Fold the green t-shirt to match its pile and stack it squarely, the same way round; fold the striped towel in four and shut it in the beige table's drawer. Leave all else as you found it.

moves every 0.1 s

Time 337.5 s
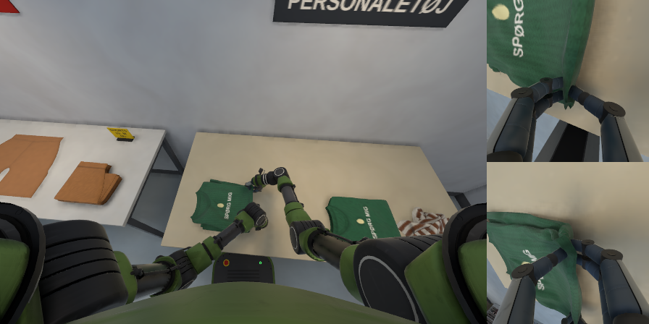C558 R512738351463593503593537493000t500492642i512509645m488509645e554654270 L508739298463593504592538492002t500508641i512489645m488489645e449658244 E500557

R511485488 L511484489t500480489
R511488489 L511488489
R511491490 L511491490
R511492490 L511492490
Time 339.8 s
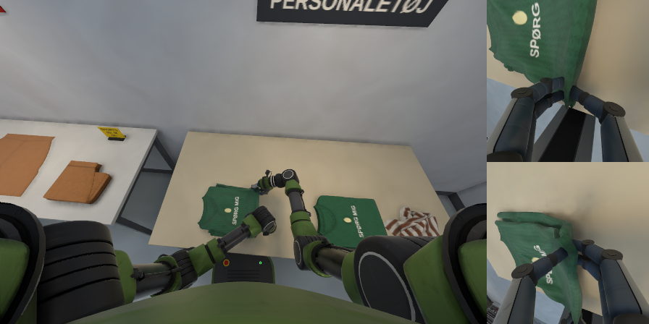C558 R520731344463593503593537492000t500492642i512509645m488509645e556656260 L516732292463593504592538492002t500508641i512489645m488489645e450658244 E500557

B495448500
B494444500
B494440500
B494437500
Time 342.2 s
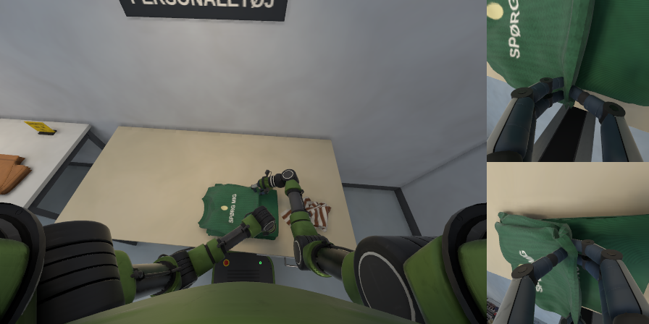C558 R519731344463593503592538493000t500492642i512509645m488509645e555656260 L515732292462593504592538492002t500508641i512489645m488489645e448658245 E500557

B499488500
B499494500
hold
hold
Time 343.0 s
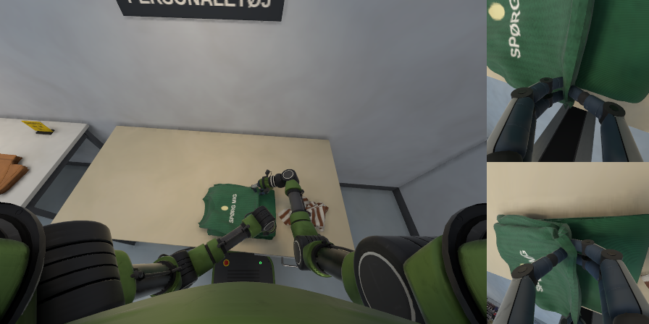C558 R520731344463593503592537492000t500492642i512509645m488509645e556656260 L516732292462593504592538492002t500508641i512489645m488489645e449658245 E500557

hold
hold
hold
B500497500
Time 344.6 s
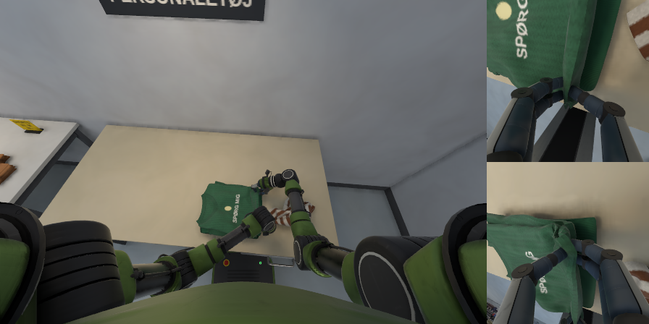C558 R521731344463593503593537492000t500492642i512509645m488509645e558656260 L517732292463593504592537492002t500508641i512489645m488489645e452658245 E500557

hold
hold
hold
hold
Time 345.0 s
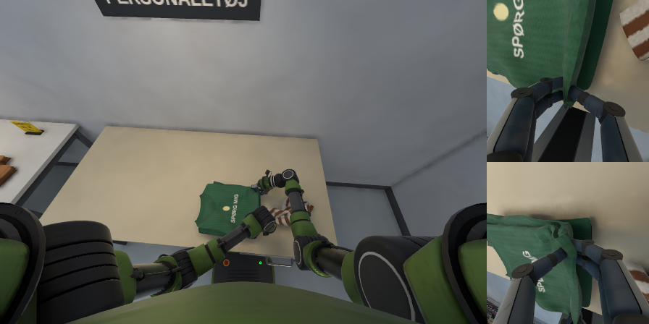C558 R519731344463593503592538493000t500492642i512509645m488509645e555656260 L515732292462593504592538492002t500508641i512489645m488489645e448658245 E500557

hold
hold
hold
R502502499 L503502499
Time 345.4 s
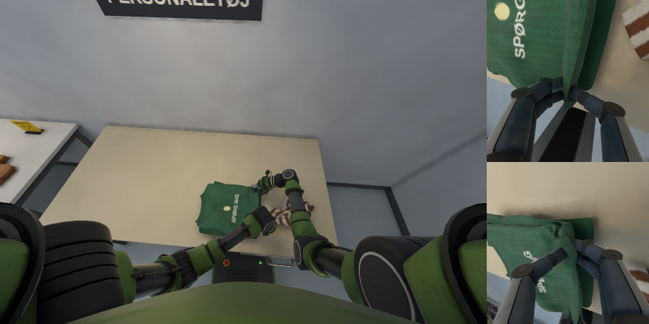C558 R520731344463593503592537493000t500492642i512509645m488509645e556656260 L516732292462593504592538492002t500508641i512489645m488489645e449658245 E500557

R503505498 L504505498
R504508498 L505507498
R505509498 L505507498
R506508499 L506507499
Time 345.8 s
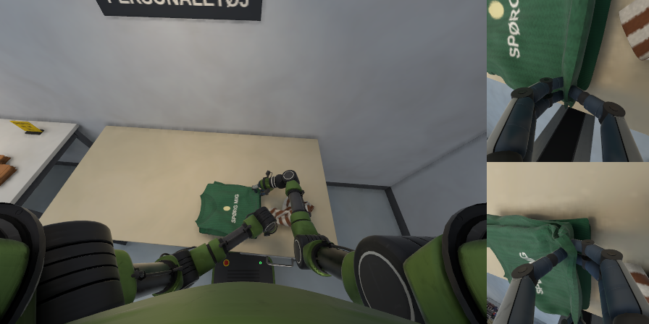C558 R521733344463593503592537493000t500492642i512509645m488509645e556656260 L517734292462593504592538492002t500508641i512489645m488489645e451658245 E500557

R506508498 L506508499
R506508498 L506508498
R505508498 L505507498
R503506499 L504505498
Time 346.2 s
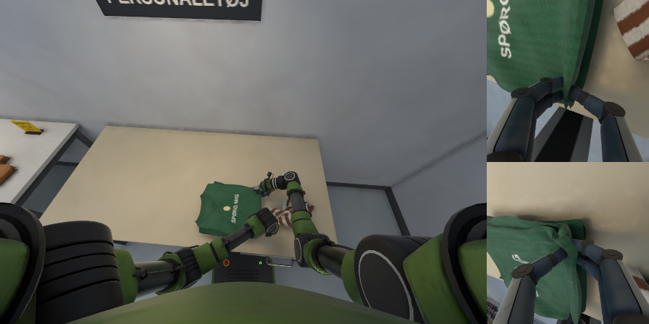C558 R523736344463593503592537493000t500492642i512509645m488509645e556656261 L519737292462592504592538492002t500508641i512489645m488489645e453658247 E500557

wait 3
R500499499
hold
Rt500521488i500482491m500482491 Lt500481490i500519491m500519491
R501500499t500512494i500490495m500490495 L501500499t500489496i500512496m500511496
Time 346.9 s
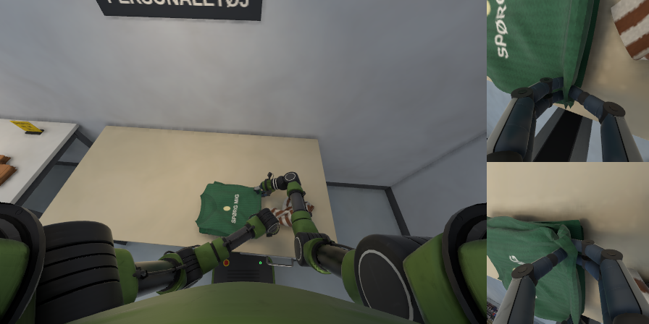C558 R524737344463593503592537493000t500492642i512509645m488509645e557656262 L520737291462593504592538492002t500508641i512489645m488489645e453657247 E500557

R502500498t500496501i500503500m500503500 L502500499t500504502i500499500m500499500
R503499498t500489504i500509502m500509502 L503500498t500511504i500494501m500493501
R503499498t500486504i500511502m500511502 L502500498t500514504i500490501m500490501
R503499498t500486503i500510501m500510501 L502499498t500513503i500490501m500490501
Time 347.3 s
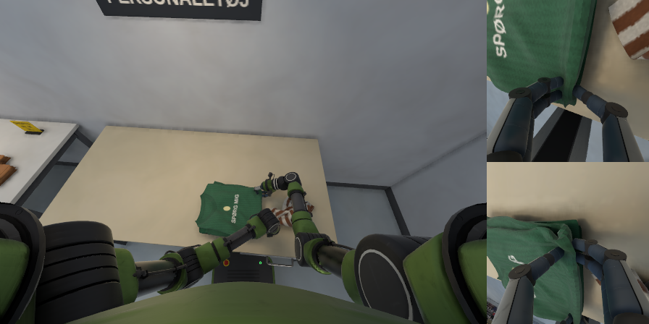C558 R524737343463593503592537492015t500483645i512516646m488516646e557656262 L521737291462593504592538492016t500517645i512484646m488483646e454657247 E500557

R502499498t500492500i500507500m500507500 L502499498t500510501i500492500
R502498498t500496500i500504500 L503498498t500504500i500496500
R502498498t500497500i500504500m500504500 L503498498t500503500i500496500m500497500
R503498498 L503498499
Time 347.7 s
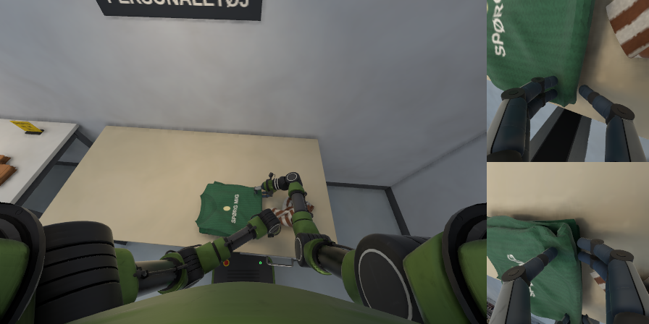C558 R525737343463593503592537493030t500475646i512523646m488523646e557656261 L522737291462593504592538492032t500526646i512476646m488477647e454657247 E500557

Rt500496500i500505500m500505500 L503499499t500503500i500496501m500496500
R503498499 L503499499i500497500
R504496499t500497500i500504500m500504500 L504496498t500503500i500497500m500496500
R506490498t500498500i500502500m500502500 L506490498
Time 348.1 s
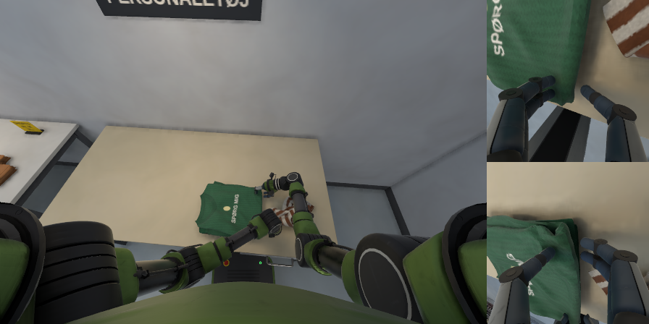C558 R527736343463593503592537493039t500472646i512528647m488527647e557656261 L523737291462593504592538492039t500529646i512473647m488473647e455657248 E500557

R508484498t500498500i500502500m500502500 L508483498t500502500i500498500m500498500
R510480497 L510480498
R510478498t500498500i500502500m500502500 L510479498t500502500i500498500m500498500
R510478498 L510479498
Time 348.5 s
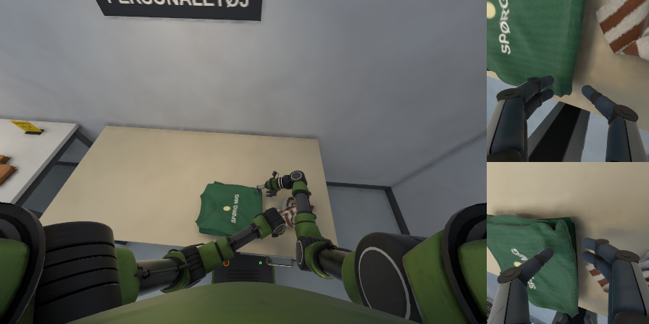C558 R530731342463593503592537493042t500470646i512529647m488529647e557657258 L526731290463593504592538492043t500531646i512471647m488471647e456657248 E500557

R513479497500502499500t500498500m500502500 L508479500500498499500i500498500
R521480495498506497500i500501500 L505480505501494496500
R529480492496511495500t500498500i500501500 L501482509502490494500t500501500i500498500m500499500
R535480491495514494500t500499500m500501500 L497483512503487493500i500499500
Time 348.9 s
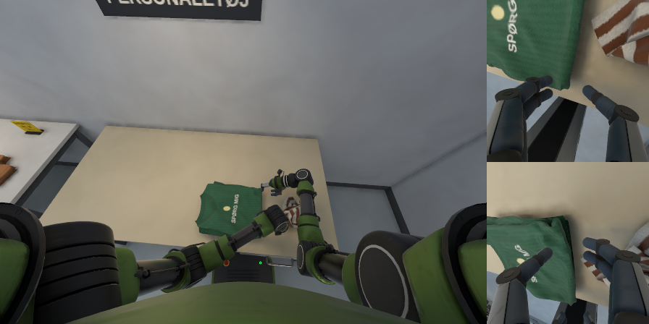C558 R536724341465594504593535487046t500468646i512531647m488531647e558657254 L528725292466594503594534498045t500532646i512469647m488469647e456657248 E500557

R536480490495515493500t500499500i500502500m500501500 L496484513504486492500t500502500i500499500m500498500
R536480491495515493500t500499500 L496484514504486492500i500499500
R536480491495515493500t500498500i500502500m500502500 L497484514504486492500t500502500i500498500m500498500
R536480492495515493500 L496484514503486492500
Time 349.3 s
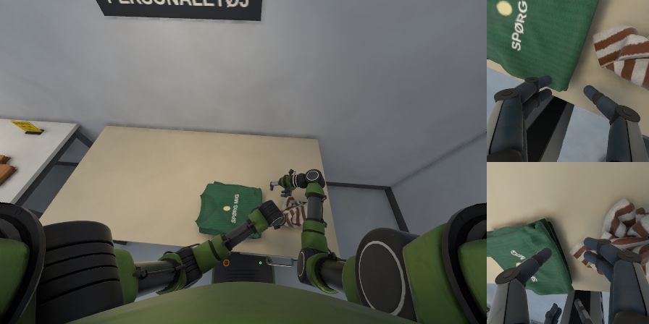C558 R549717339473596504591527469048t500467646i512532647m488532647e557658248 L527719296474596502596526514048t500533646i512468647m488468647e452658247 E500557

R537483489495516493500t500499500 L497485514503486492500i500499500
R537489483495517492500 L499490514503485492500
R538494477496517492500i500501500 L500495515502483493500i500499500m500499500
R538498473497518493500 L502498515502482493500
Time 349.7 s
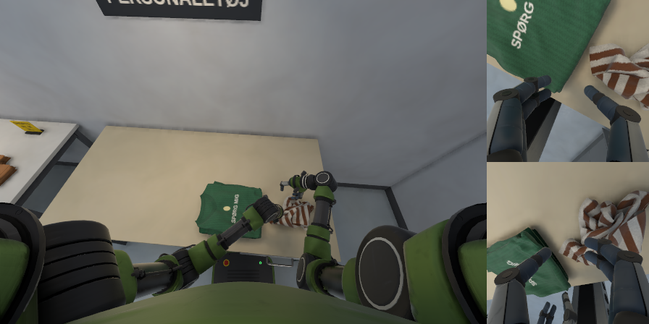C558 R561713334481598503585517451050t500466646i512533647m488533647e556658243 L527716301482598501594516531050t500534646i512467647m488467647e450658245 E500557

R538499473497518493500 L502499516502482493500
R538500473497518493500 L502500516502483493500
R538500472497518492500t500499500m500501500 L500500515501485494500t500501500
R538499472497518492500
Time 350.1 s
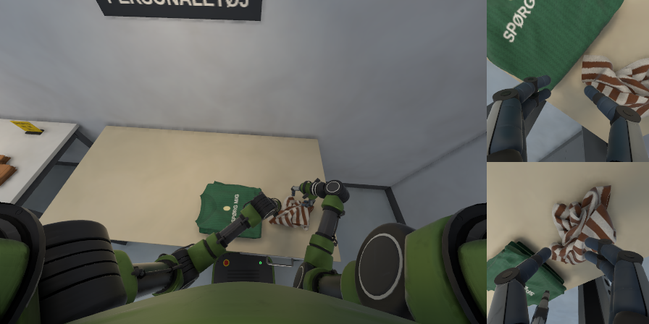C558 R575713325489599503574510434050t500466646i512533647m488533647e552658236 L528716307490600499586509549051t500534646i512466647m488467647e450658246 E500557

R533499476498516493500 L499499505
R521499483 L499499501501499499500
hold
hold
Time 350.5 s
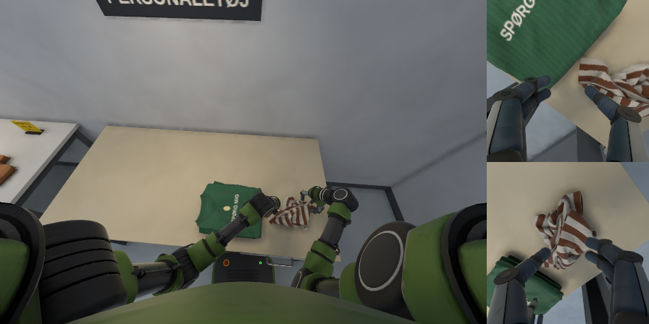C558 R583713319495600502565505424051t500465646i512533647m488534646e549657233 L528716309492600499585507553051t500535646i512466647m488467647e450658246 E500557

R500500499
hold
hold
hold
L499500499 B499499500
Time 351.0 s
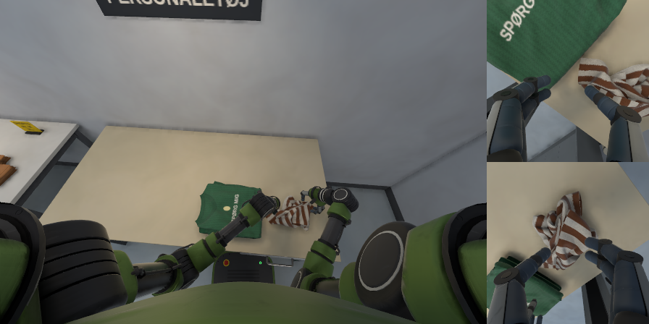C558 R584713319496600502565504424051t500465646i512533647m488534646e549657233 L528716309492600500585507553051t500535646i512466647m488467647e450658246 E500557

L498500500
L497500501 B498498500
L496499502 B498497500
L495499503 B497496500
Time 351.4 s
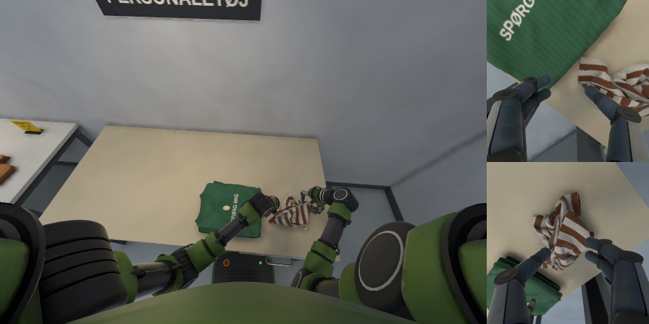C558 R584713319496600502565504424051t500465646i512533647m488534646e549657233 L527716309492600499585507553051t500535646i512466647m488467647e450658246 E500557

L495499503 B496496500
L494500504 B496495500
L493500504 B495494500
L492500505 B495494500
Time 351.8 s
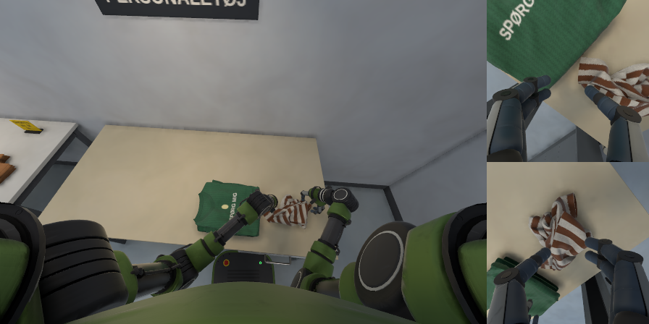C558 R584713319496600502565504424051t500465646i512533647m488534646e549657233 L525716311492600499585507553051t500535646i512466647m488467647e449658246 E500557

L492499506 B494494500
L491499506 B494493500
L490499507 B493492500
L489500508 B493491501
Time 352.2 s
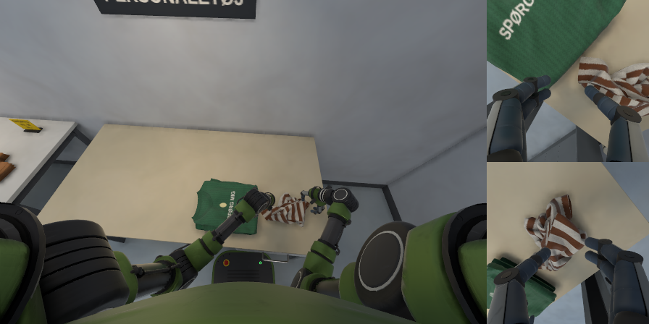C558 R584713319496600502565504424051t500465646i512533647m488534646e549657233 L523716313492600500585507553051t500535646i512466647m488467647e448658246 E500557

R500499499 L489500508 B493491501
L488500509 B492491500
L487499509 B491490500
L486499510 B491489500
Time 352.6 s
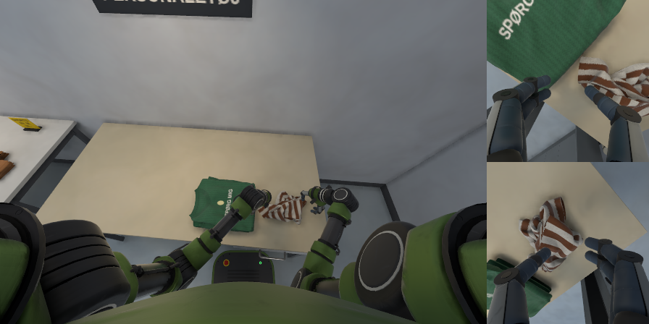C558 R584713319496600502565504424051t500465646i512533647m488534646e549657233 L519716316492600499585507553051t500535646i512466647m488467647e448658245 E500557

L486499510 B491489500
L486500511 B490489500
L485500511 B490489500
L485500511 B490488500
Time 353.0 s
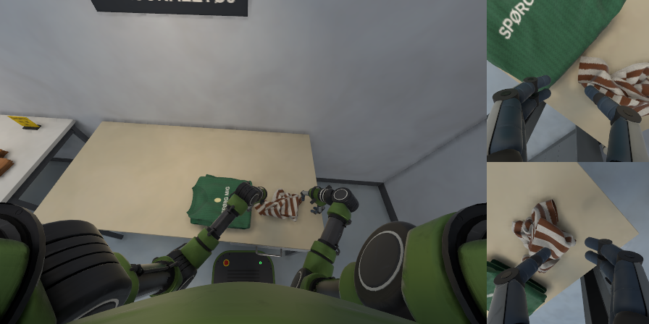C558 R584713319496600502565504424051t500465646i512533647m488534646e549657234 L514716320492600499585507553051t500535646i512466647m488467647e447658246 E500557

L485499512 B490488500
L484499513 B489487500
L484499513 B489487500
L483500513 B489486500
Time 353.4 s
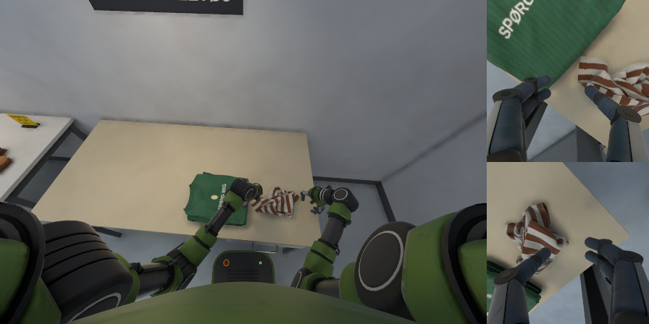C558 R584713319496600502565504424051t500465646i512533647m488534646e549657233 L509716325492600499585507553051t500535646i512466647m488467647e447658246 E500557

L484500513500500500500 B489487501
L483499513 B488487501
L483499513 B488486500
L482499513 B488486500
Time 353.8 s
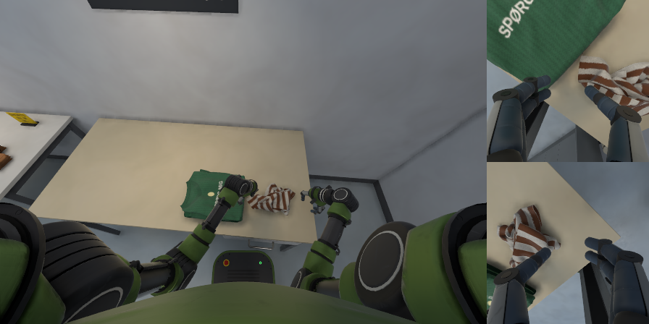C558 R584713319496600502565504424051t500465646i512533647m488534646e549657234 L504716329493600499585507553051t500535646i512466647m488467647e447658247 E500557

L483499514 B488486500
L483499514 B488486500
L483499514 B488486500
L482500514 B489486500
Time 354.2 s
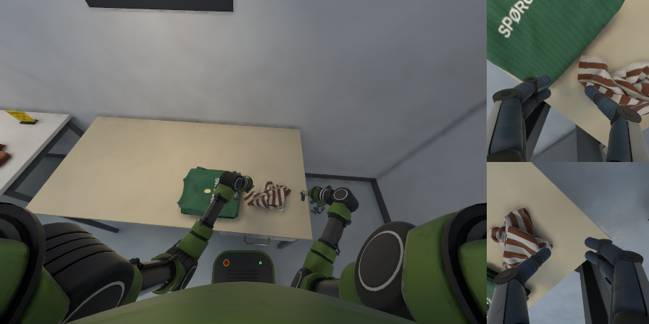C558 R584713319496600502565504424051t500465646i512533647m488534646e549657234 L498716334492600499585507553051t500535646i512466647m488467647e447658249 E500557

L482500514 B489486500
L482500514 B488486500
L483499514 B488487500
L483499513 B488487500
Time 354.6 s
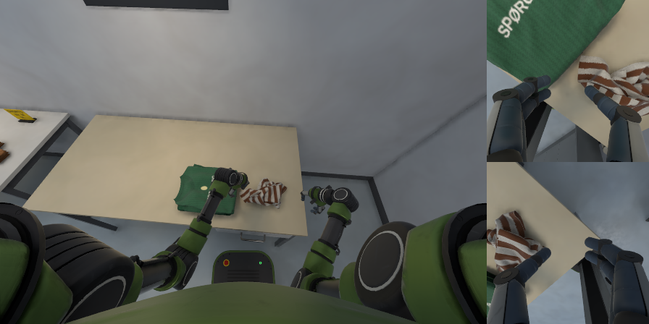C558 R584713319496600502565504424051t500465646i512533647m488534646e549657233 L492716339492600499585507553051t500535646i512466647m488467647e448658250 E500557

L483499512 B489487501
L483500513 B489487501
L484500512 B489487500
L484500513 B489487500
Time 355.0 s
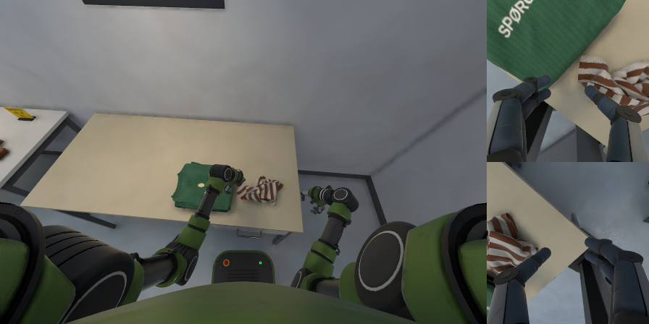C558 R584713319496600502565504424051t500465646i512533647m488534646e549657233 L487716344492600499585507553051t500535646i512466647m488467647e448657253 E500557

L485499512 B490487500
L485498512 B490488500
L486499511 B490489500
L485500511 B491489500
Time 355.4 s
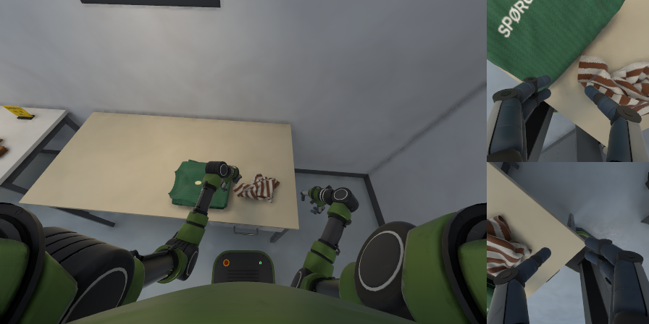C558 R584713319496600502565504424051t500465646i512533647m488534646e549657233 L482716348492600499585507553051t500535646i512466647m488467647e448657256 E500557

L486500510 B491489500
L486499511 B491490500
L488499510 B492491500
L488499508 B493491500
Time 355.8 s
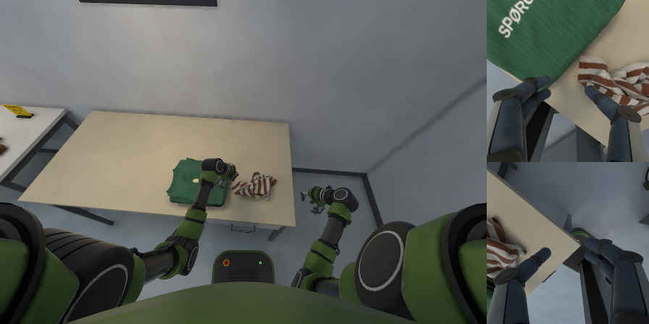C558 R584713319496600502565504424051t500465646i512533647m488534646e549657233 L478716352492600499585507553051t500535646i512466647m488467647e448657258 E500557

L489500508 B493491500
L489499508 B493492500
L490499507 B493492500
L490499506 B494493500
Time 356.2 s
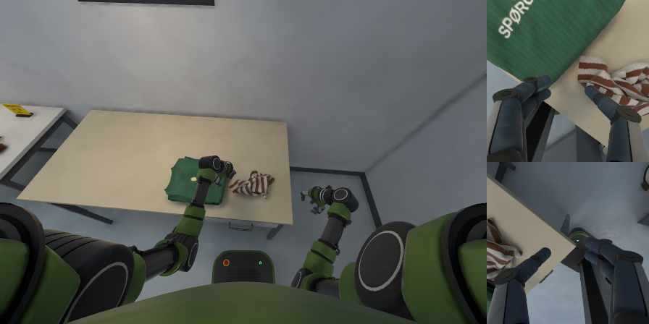C558 R584713319496600502565504424051t500465646i512533647m488534646e549657233 L474716354492600499585507553051t500535646i512466647m488467647e448656260 E500557

L492500505 B494493501
L493499506 B495494500
L493500506 B496495500
L494499505 B497496500
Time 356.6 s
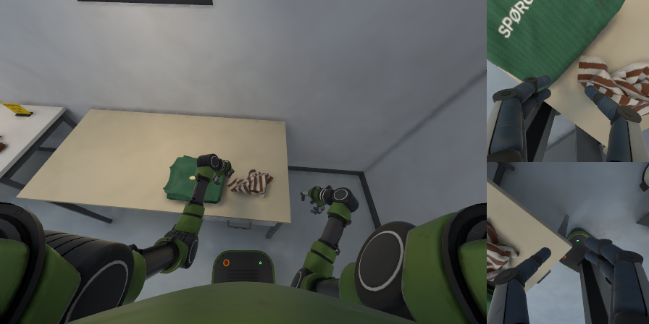C558 R584713319496600502565504424051t500465646i512533647m488534646e549657233 L472716357492600499585507553051t500535646i512466647m488467647e448656262 E500557

L494500504 B497496500
L495499502 B497497500
L496499501 B497498500
B498498500
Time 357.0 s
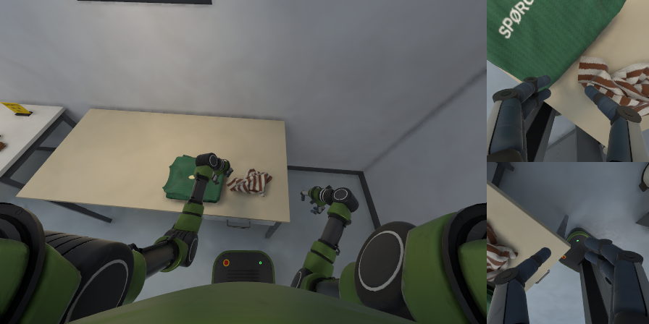C558 R584713319496600502565504424051t500465646i512533647m488534646e549657233 L471716357492600499585507553051t500535646i512466647m488467647e448656263 E500557

L498499500
hold
L499500501
hold
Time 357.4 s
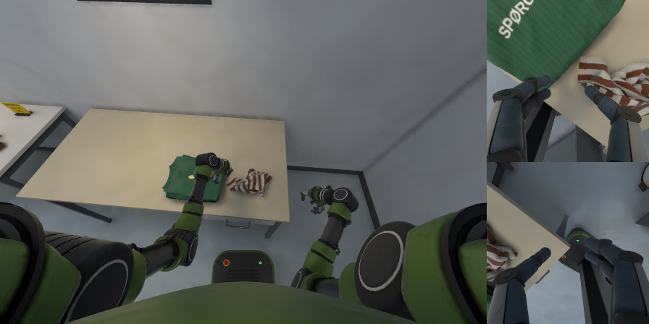C558 R584713319496600502565504424051t500465646i512533647m488534646e549657233 L470716358492600499585507553051t500535646i512466647m488467647e448655263 E500557

hold
hold
hold
L504500503500494499500t500499500i500501500m500501500
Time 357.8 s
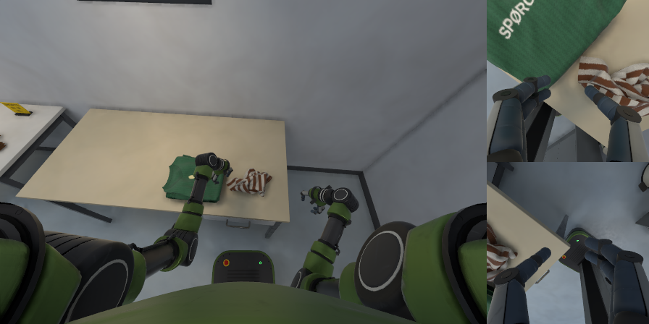C558 R584713319496600502565504424051t500465646i512533647m488534646e549657233 L470716358492600499585507553051t500535646i512466647m488467647e448655263 E500557

L508500508501488498500t500497500i500503500m500503500
L512500512501482498500t500493498i500505499m500505499
L513500513501481498500t500496500i500503500m500503500
L513500513501480497500t500494499i500504499m500505499
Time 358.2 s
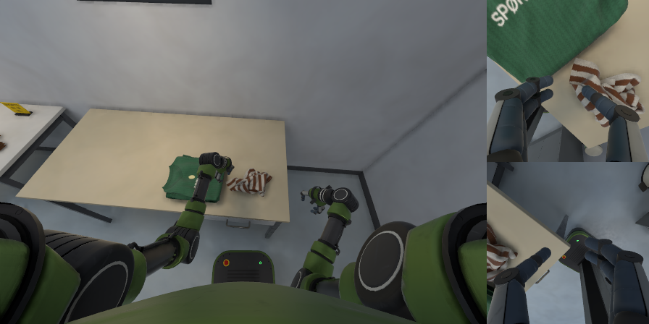C558 R584713319496600502565504424051t500465646i512533647m488534646e549657233 L474716362495600499573505568042t500530645i512470646m488470646e449655265 E500557

L513500513502481497500t500487497i500510498m500510498
L513501512502481497500t500499500i500501500m500501500
L513500512502481498500t500492498i500507499m500507499
L512500512502480498500t500503502i500500501m500500501
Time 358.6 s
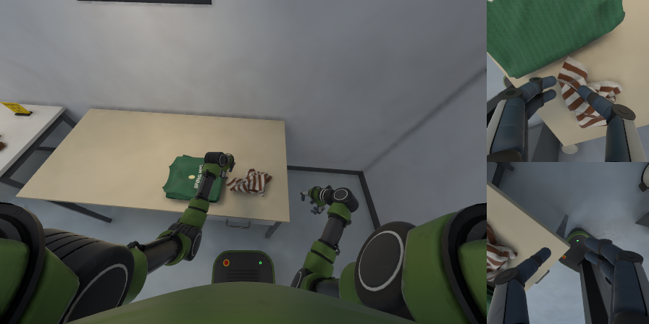C558 R584713319496600502565504424051t500465646i512533647m488534646e549657233 L478717366498600499556502583029t500522644i512476645m488476646e451654267 E500557

L512500512501481498500t500496500i500503500m500503500
L509500508501487498500t500489497i500508498m500509498
Lt500502501i500500501m500499501
hold
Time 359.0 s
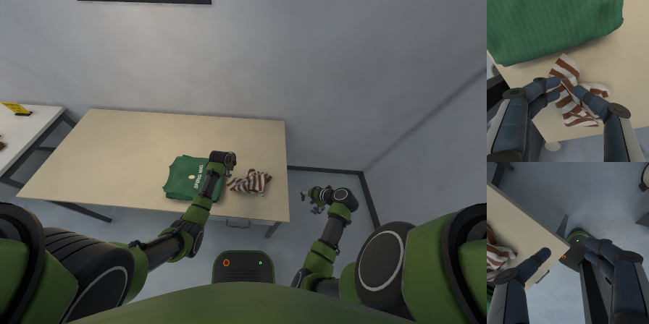C558 R584713319496600502565504424051t500465646i512533647m488534646e549657233 L481717369500600500544500590022t500519644i512480645m488480646e452654269 E500557

hold
L499499499
hold
R500501499 L499501500
R500507499e501508501 L500507500e500507501
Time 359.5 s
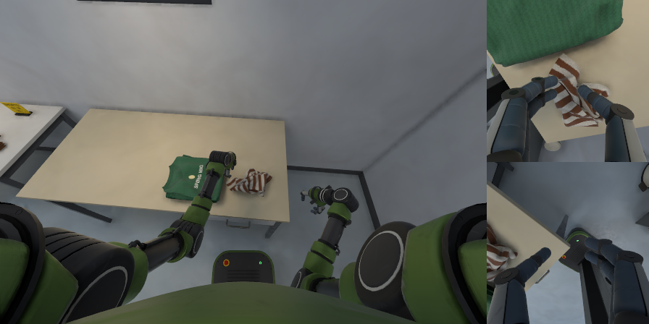C558 R584713319496600502565504424051t500465646i512533647m488534646e549657233 L481717369500600500544500590031t500524646i512477647m488476647e452654270 E500557

R500516499e501517501 L500516500e500516501
R499525499e501525501 L500525499e500524500
R499532499e501527501 L499532499e500527501
R499531500e501527501 L499531499e500527501
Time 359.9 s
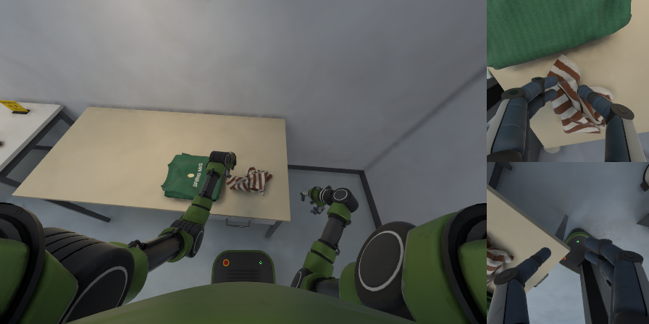C558 R584714319496600502565504424051t500465646i512533647m488534646e549657233 L481718369500600500544500590031t500524646i512477647m488476647e452653270 E500557

R499529499e501527501 L499529499e500527501
R500526499e500527501 L500526499e500527500
R500526499e500527500 L500526499e500527500
R500526499e500527501 L500526499e500527500
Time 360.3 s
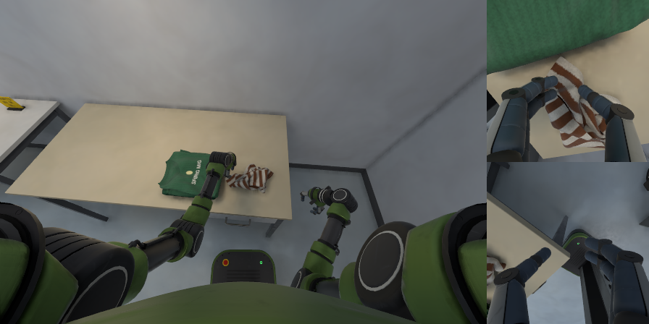C558 R584715319496600502565504424051t500465646i512533647m488534646e549657233 L481718369500600500544500590031t500524646i512477647m488476647e452653270 E500557

R499524499e500527500 L499524499e500527500
R499517499e500525500 L499517499e500525500
hold
hold
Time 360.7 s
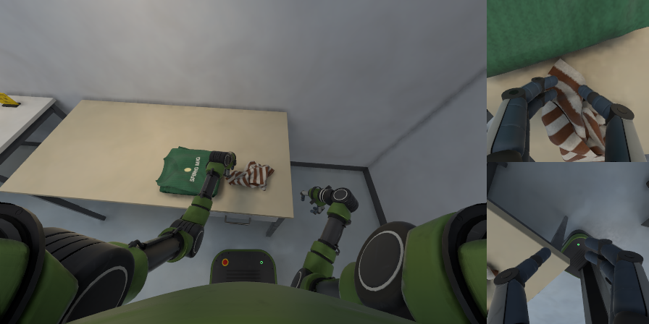C558 R584713319496600502565504424051t500465646i512533647m488534646e549657233 L481717369500600500544500590031t500524646i512477647m488476647e452653270 E500557

R500500499 L500500499
hold
hold
hold
hold
